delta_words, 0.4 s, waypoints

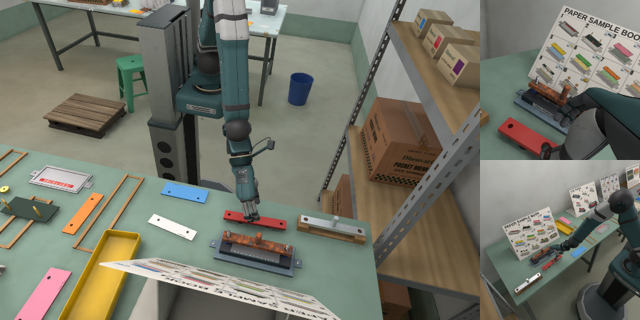R 91 663 503, 35 94 -6, -17 0 -99, 44, tips 15 17 124, 24 76 125, 7 76 125. Base. Camera 740, 5 68 73, 100 -7 0

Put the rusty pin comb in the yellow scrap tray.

R left 1 up 44 near 60 tipaway 0 close 1t500500500i500499500m500500500 B500500500
